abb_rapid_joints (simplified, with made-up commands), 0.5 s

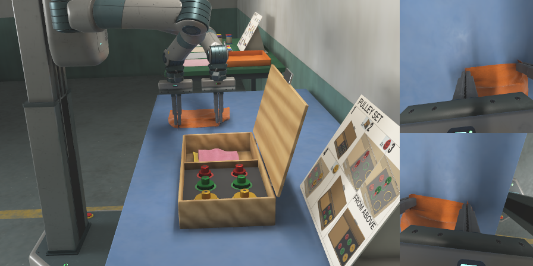R joints 91 18 -126 126 -112 61 22, 405 -70 825, 0 0 -100, -100 -2 0, 2. L joints 74 7 -96 86 75 -81 -8, 569 -64 825, -1 0 -100, -100 -2 1, 2. Torso joints 753. Base. Camera 518 -1786 1379, -1 94 -33, 100 0 -4
T_ROB_R: MoveAbsJ [91.2,18.0,-125.7,125.9,-111.7,61.4,22.1], v10, fine, tool0;
T_ROB_R: g_MoveTo 2.3;
T_ROB_L: MoveAbsJ [74.2,7.0,-96.2,85.9,74.9,-80.8,-7.8], v10, fine, tool0;
T_ROB_L: g_MoveTo 2.3;
Set_torso [752.6];
Set_base [0.0,0.0,0.0];

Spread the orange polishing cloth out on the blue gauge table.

T_ROB_R: MoveAbsJ [91.0,20.3,-126.8,126.6,-113.0,61.1,20.9], v40, fine, tool0;
T_ROB_R: g_MoveTo 0.0;
T_ROB_L: MoveAbsJ [73.6,4.6,-96.2,83.2,74.4,-80.6,-8.0], v40, fine, tool0;
T_ROB_L: g_MoveTo 0.0;
